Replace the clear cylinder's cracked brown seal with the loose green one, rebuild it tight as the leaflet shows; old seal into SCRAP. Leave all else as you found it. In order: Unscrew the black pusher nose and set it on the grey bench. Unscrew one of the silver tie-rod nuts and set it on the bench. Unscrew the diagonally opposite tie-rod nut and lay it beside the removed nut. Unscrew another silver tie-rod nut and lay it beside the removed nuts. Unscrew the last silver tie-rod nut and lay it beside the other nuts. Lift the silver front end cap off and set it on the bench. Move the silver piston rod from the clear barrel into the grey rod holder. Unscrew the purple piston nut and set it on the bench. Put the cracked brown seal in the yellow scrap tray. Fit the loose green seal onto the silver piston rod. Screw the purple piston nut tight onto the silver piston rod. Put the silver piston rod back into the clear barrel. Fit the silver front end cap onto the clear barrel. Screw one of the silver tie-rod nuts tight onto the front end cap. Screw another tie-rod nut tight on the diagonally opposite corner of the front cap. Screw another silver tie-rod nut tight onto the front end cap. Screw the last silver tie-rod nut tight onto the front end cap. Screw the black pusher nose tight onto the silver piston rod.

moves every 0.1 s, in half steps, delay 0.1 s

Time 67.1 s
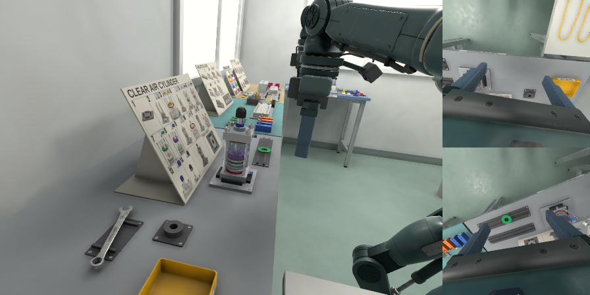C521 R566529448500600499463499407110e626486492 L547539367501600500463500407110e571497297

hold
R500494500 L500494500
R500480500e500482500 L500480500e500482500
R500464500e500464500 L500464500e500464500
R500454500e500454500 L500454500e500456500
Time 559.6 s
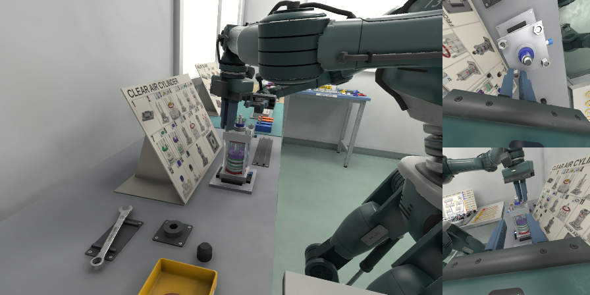C521 R533541463468500405405500532040e621513513 L512548416500600500549500413012e526495341

L500500500497614499500
L500500500497614499500
L500500500497614499500e499490503
L502500499497614499500
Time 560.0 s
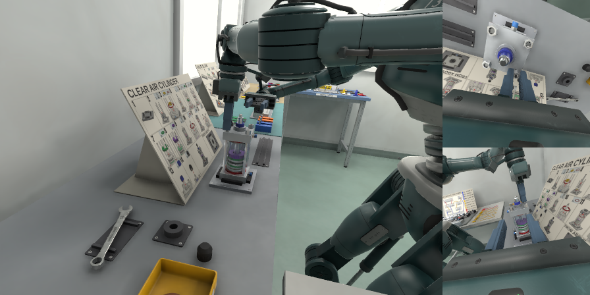C521 R533541463468500405405500532040e621513513 L512548416500600501455501411012e526494341

L501500497497614499500
L501500497496614500500
L499500498496614500500e499488507
L499500498496616500500
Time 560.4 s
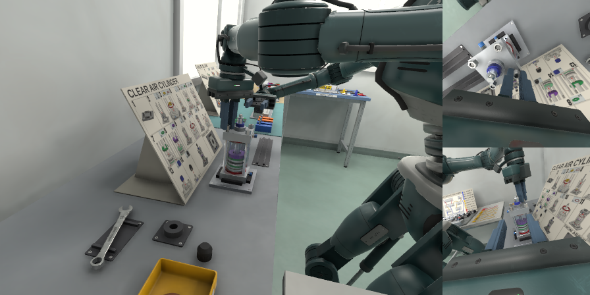C521 R533541463468500405405500532040e621513513 L512548416500600501406500467012e526493341

L499500498497614499500
L499500498497612499500
L499500498498614501500e499490498
L499500498498614501500
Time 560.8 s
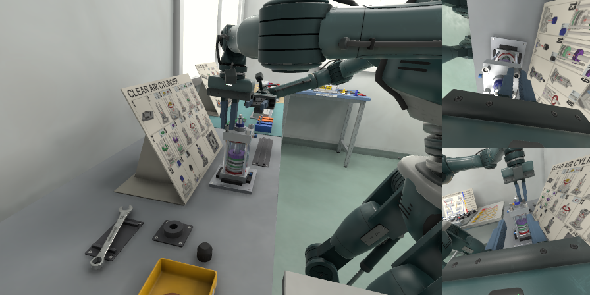C521 R533541463468500405405500532040e621513513 L512548416500600501420500560012e526492341

L497500499496614502500
L497500499498614501500
L497500499498616501500
L497500499498614501500e499488498
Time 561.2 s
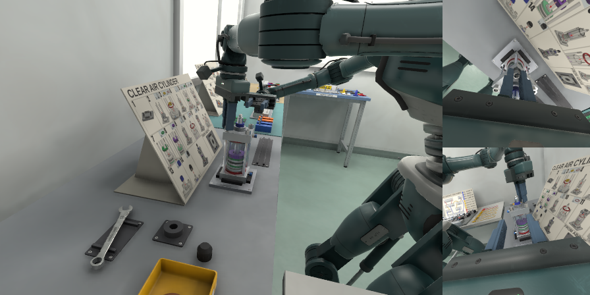C521 R533541463468500405405500532040e621513513 L512549416500600500485500599012e526492341

L497500499497612499500
L497500499497614499500
L497500499498614501500
L498500501498614501500
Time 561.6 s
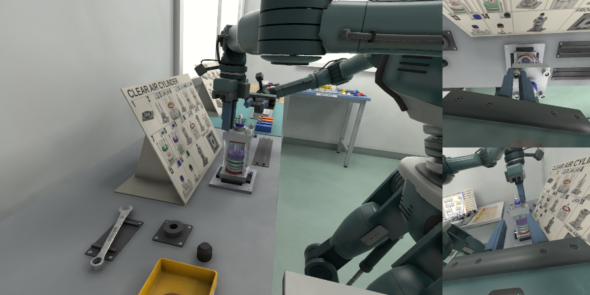C521 R533541463468500405405500532040e621513513 L512549416500600500573500568012e526491341

L498500501497606499500e501494502
L498500501498566501500
hold
L498500501500504500500
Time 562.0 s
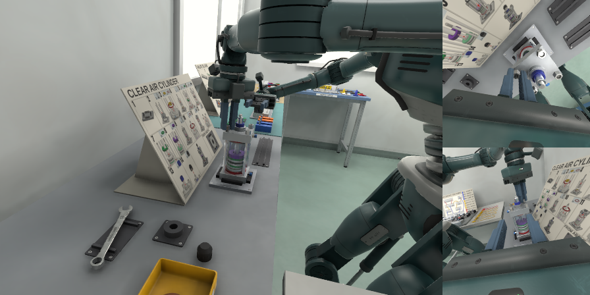C521 R533541463468500405405500532040e621513513 L512549415500600500594500534012e526490341

hold
hold
L498500501500498500510
L498500501500498500509
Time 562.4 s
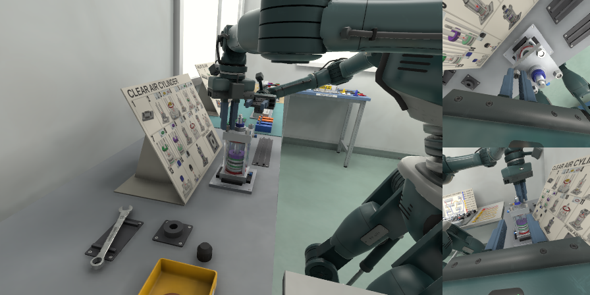C521 R533541463468500405405500532040e621513513 L512549415500600500594500534017e526490341

hold
hold
L501500502500492500500
L500500500501452502500
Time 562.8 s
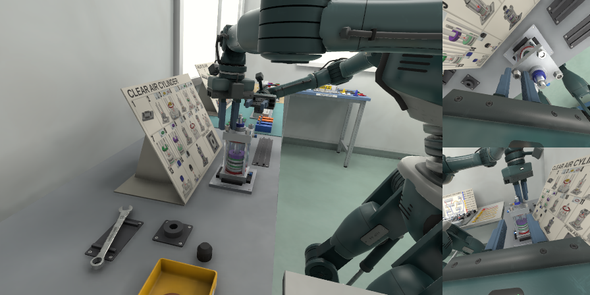C521 R533541463468500405405500532040e621513513 L512549416500600500593500536021e526490342

L500500500501408502500
L500500500503390501500e499498503
L500500500503386501500
L500500500501386502500
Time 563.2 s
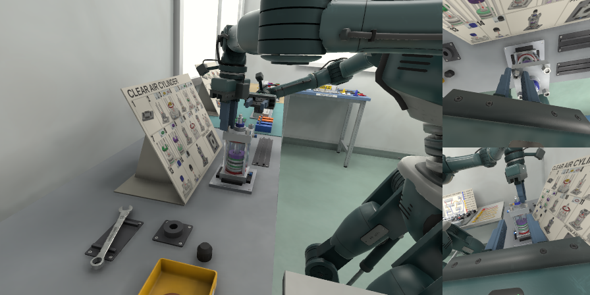C521 R533541463468500405405500532040e621513513 L512548416500600500541500591021e526490341

L500500500500386500500
L500500500503386501500e499500503
L500500500503386501500
L500500500503386501500
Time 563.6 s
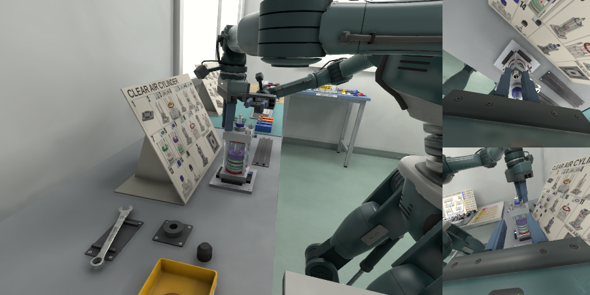C521 R533541463468500405405500532040e621513513 L512548416500600500447499585021e526491341

L500500500500386500500e501502502
L500500500500386500500
L500500500503386501500
L502500499503386501500e499500498
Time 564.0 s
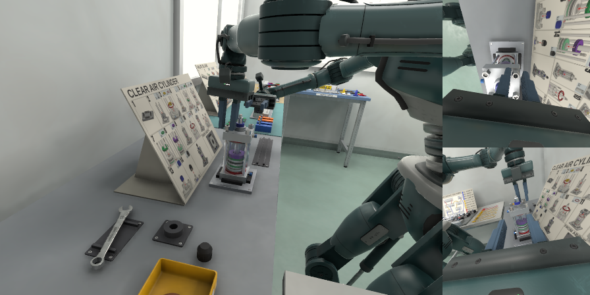C521 R533541463468500405405500532040e621513513 L512549416500600500401500514021e526492341

L500500500500386500500
L500500500500386500500
L500500500503384501500
L500500500503386501500
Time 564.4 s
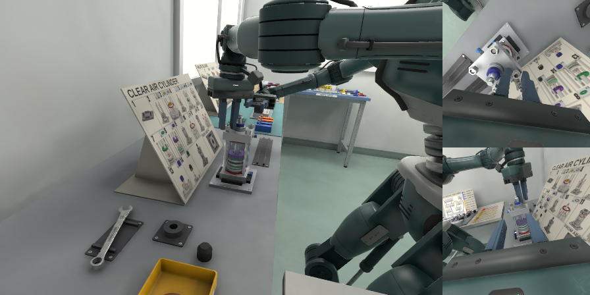C521 R533541463468500405405500532040e621513513 L512549416500600500419500441021e526493341

L500500500501386502500e501504502
L500500500501386502500
L500500500503386501500e499502503
L500500500503386501500
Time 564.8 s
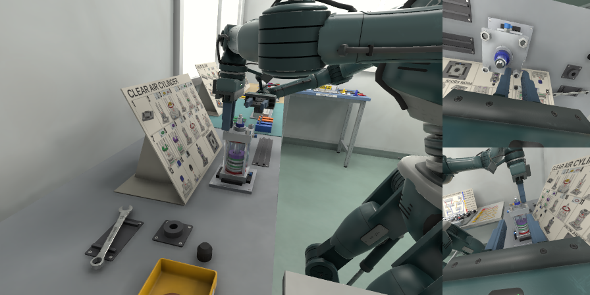C521 R533541463468500405405500532040e621513513 L512549416500600500492500400021e526494342

L500500500503386501500
L500500500503386501500e501506497
L500500500500394500479
L500500500500434500500
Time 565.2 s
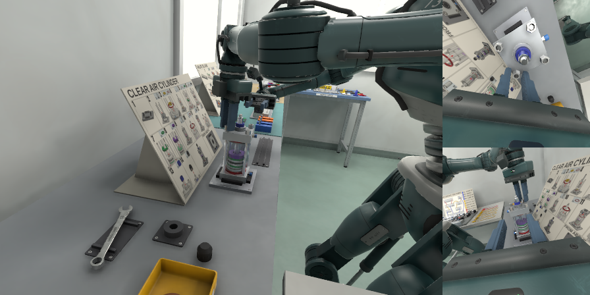C521 R533541463468500405405500532040e621513513 L512548416500600500570500429017e526496342

hold
hold
L500500500500508500500
L500500500500548500500
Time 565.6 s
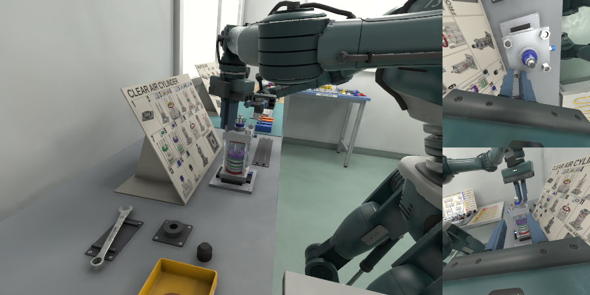C521 R533541463468500405405500532040e621513513 L512548416500600500575500434012e526496342

L500500500500592500500
L500500500499610498500e498488501
L500500500497614499500
L500500500497614499500
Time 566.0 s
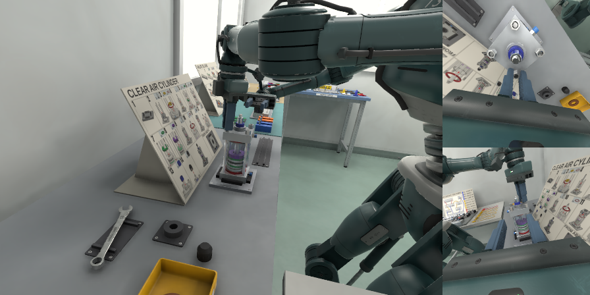C521 R533541463468500405405500532040e621513513 L512548416500600500508500400012e526495341

L500500500497614499500
L500500500497614499500e499492503
L500500500497614499500
L500500500497614499500
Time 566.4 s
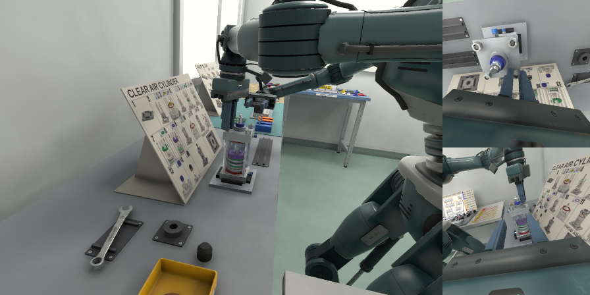C521 R533541463468500405405500532040e621513513 L512549416500600500429500430012e526494341

L500500500497614499500e499490503
L500500500497614499500
L498500501497614499500
L498500501498614501500
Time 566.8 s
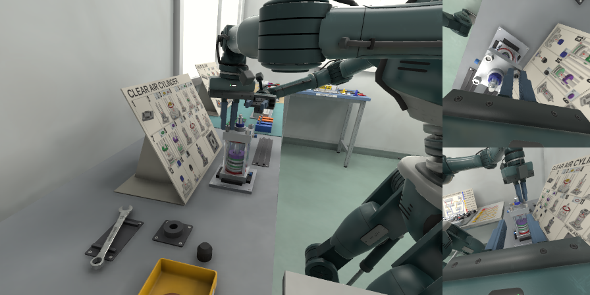C521 R533541463468500405405500532040e621513513 L512549416500600500402500520012e526493341

L500500500498614501500e499492503
L500500500498614501500
L500500500497616499500
L498500501497614499500
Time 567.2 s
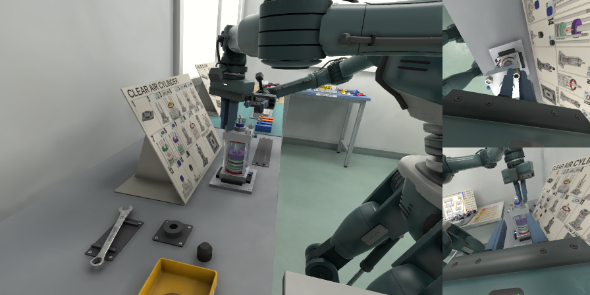C521 R533541463468500405405500532040e621513513 L512549416500600500443500582012e526492341

L498500501497614499500e500490500
L500500500500614500500
L500500500498614501500
L498500501497614499500
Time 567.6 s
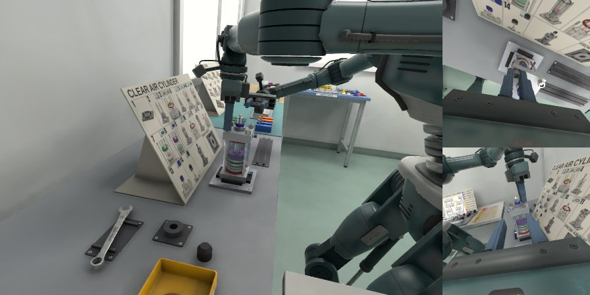C521 R533541463468500405405500532040e621513513 L512549416500600500527500596012e526491341

L498500501497614499500e500494504
L498500501497614499500
L500500500497606499510
L500500500500566500509
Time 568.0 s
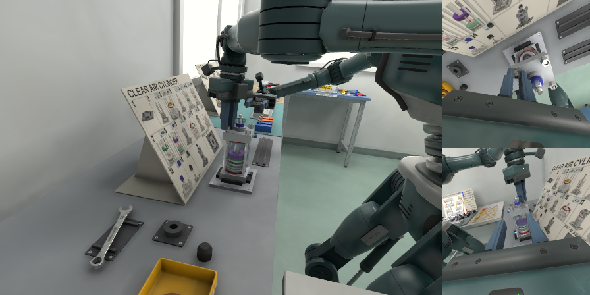C521 R533541463468500405405500532040e621513513 L512549416500600500592500538021e526490342

L500500500500524500500
hold
L500500500500492500500
L500500500500450500500e500494500
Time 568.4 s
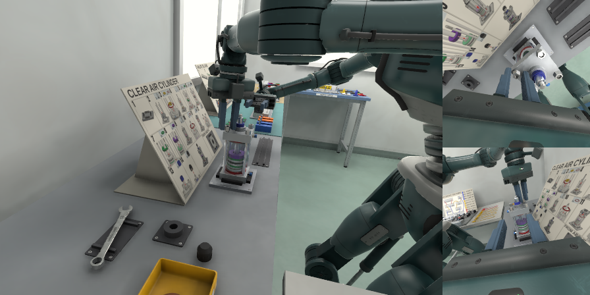C521 R533541463468500405405500532040e621513513 L512549416500600500593500536021e526490341

L500500500501408502500
L500500500501390502500
L500500500503386501500
L500500500503384501500e500502500
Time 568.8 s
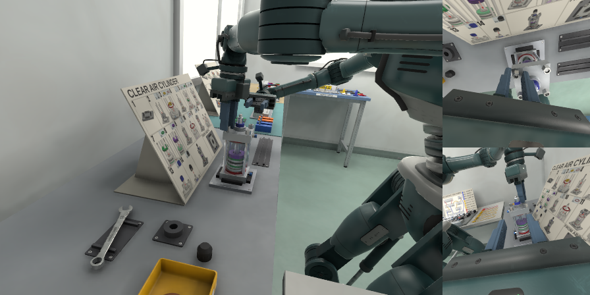C521 R533541463468500405405500532040e621513513 L512549416500600500541500591021e526491341

L500500500502386499500
L500500500503386501500
L500502500501386502500e500500500
L500500500500386500500
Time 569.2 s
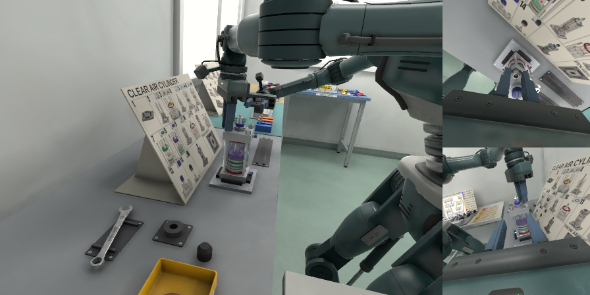C521 R533541463468500405405500532040e621513513 L512549416499600500457500590021e526491341

L500500500502386499500
L500500500503386501500
L499500498501386502500e500500500
L500500500500386500500
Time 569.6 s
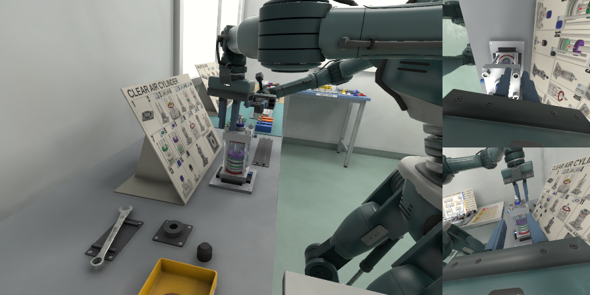C521 R533541463468500405405500532040e621513513 L512549416500600500403500525021e526492341

L500500500503386501500
L500500500503386501500e499502503
L500500500502386499500
L500500500501386502500
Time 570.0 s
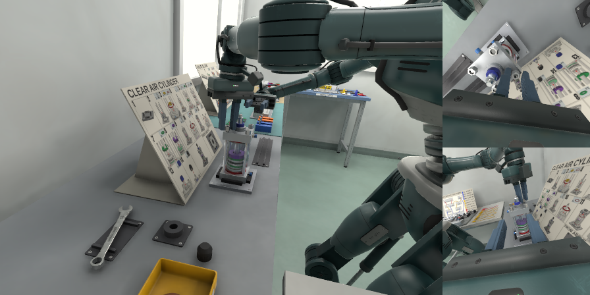C521 R533541463468500405405500532040e621513513 L512549416500600500426500433021e526493341

L500502500501386502500
L501500502503386501500e500500500
L500500500503384501500
L499500498503386501500
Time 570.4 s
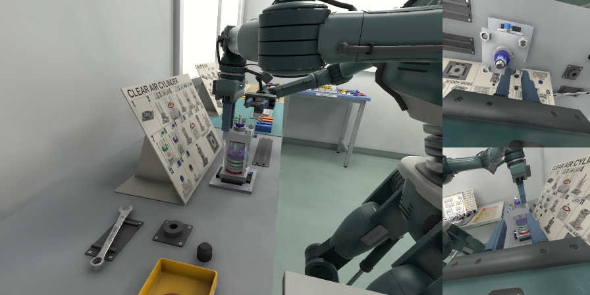C521 R533541463468500405405500532040e621513513 L512549416499600500493500400021e526494341

L500500500502386499500
L500500500502384499500e501506502
L500500500501394502500
L500500500501436502500
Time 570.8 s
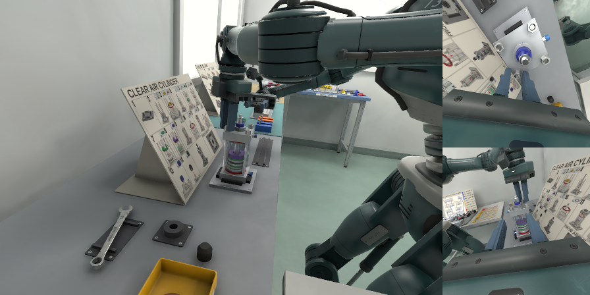C521 R533541463468500405405500532040e621513513 L512549416500600500570500429021e526496342

L500500500500478500500
L500500500
hold
L500500500500500500479
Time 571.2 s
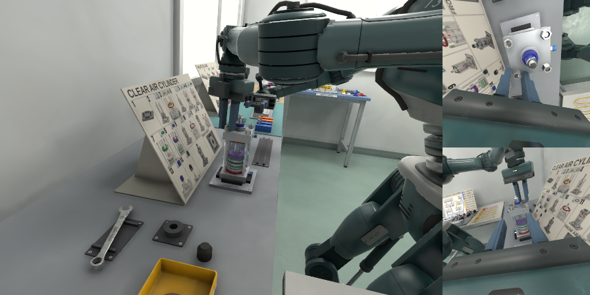C521 R533541463468500405405500532040e621513513 L512549416500600500577500436021e526496342

hold
hold
hold
L500500500500508500500
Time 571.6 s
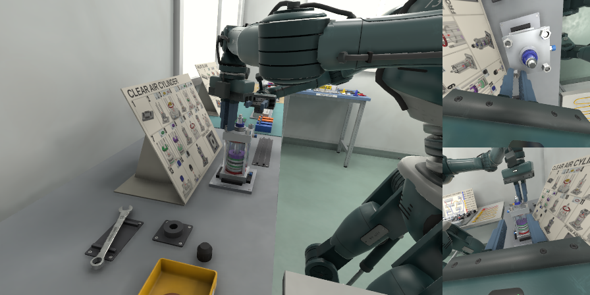C521 R533541463468500405405500532040e621513513 L512549416500600500576500435012e526496342

L500500500500548500500
L500500500500592500500
L500500500499612498500e498490501
L500500500497614499500
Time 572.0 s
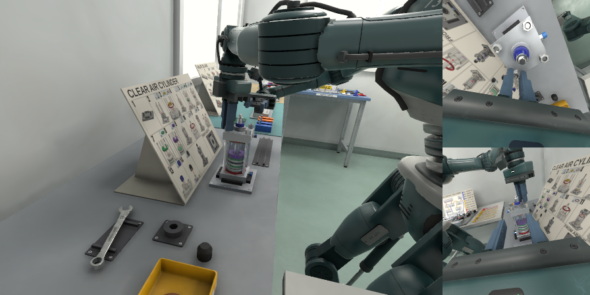C521 R533541463468500405405500532040e621513513 L512549416500600500529500404012e526495341

L500500500497614499500
L500500500497614499500e499490503
L500500500497614499500
L500500500497614499500
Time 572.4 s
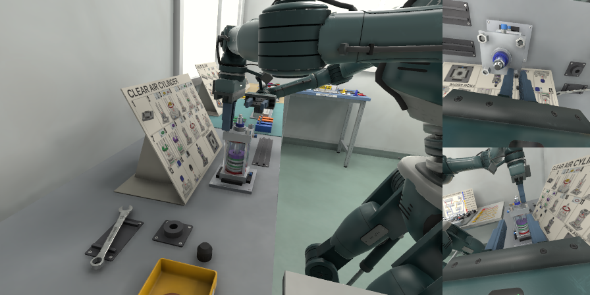C521 R533541463468500405405500532040e621513513 L512549416500600501437500423012e526494341

L502500499497614499500
L502500499497614499500e499492503
L500500500497614499500
L499500498496614500500
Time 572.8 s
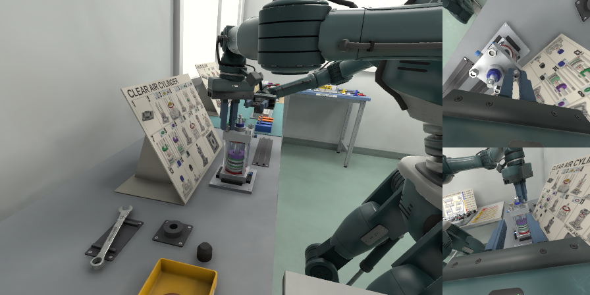C521 R533541463468500405405500532040e621513513 L512549416500600501400500499012e526493341

L499500498498614501500e499490498
L499500498498614501500
L499500498498614501500
L499500498498614501500
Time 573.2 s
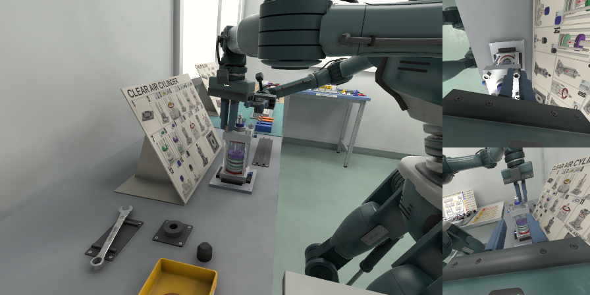C521 R533541463468500405405500532040e621513513 L512549416500600501435500576012e526492341

L499500498498614501500
L499500498497614499500e500490500
L497500499496614500500
L497500499498614501500
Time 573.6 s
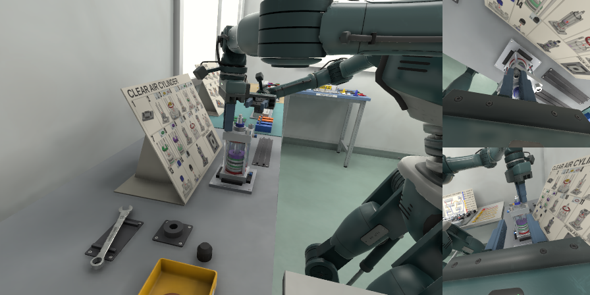C521 R533541463468500405405500532040e621513513 L512549416500600500505500600012e526491341

L498500501498614501500
L498500501498614501500
L498500501498614501500e500494500
L498500501497608499510
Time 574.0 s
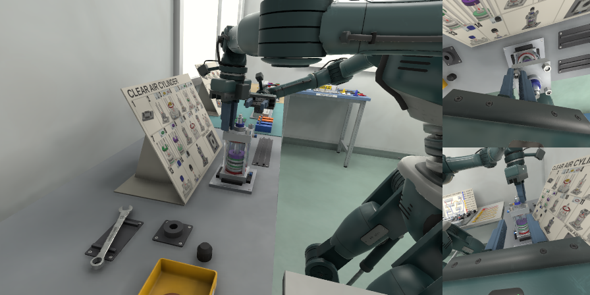C521 R533541463468500405405500532040e621513513 L512549416500600500580500560012e526491341

L498500501498566501509
L500500500500522500500
hold
L500500500500492500500
